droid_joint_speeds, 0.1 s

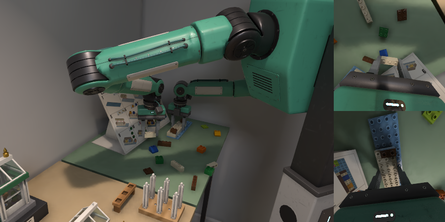R joints 48 -11 -71 53 42 -84 -76, 563 150 25, -1 -1 -100, -71 -71 1, 47. L joints 31 72 -64 122 58 -72 40, 389 367 103, 0 -1 -100, 19 98 0, 47. Torso joints 791. Base. Camera -521 694 608, 85 -37 -38, -37 -93 7

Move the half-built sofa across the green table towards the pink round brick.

[0.00, 0.00, 0.00, -0.01, 0.00, 0.00, 0.00, 0.67, 0.00, 0.00, 0.00, 0.00, 0.00, 0.00, -0.01, 0.69, 0.000, 0.000, 0.000, 0.00]
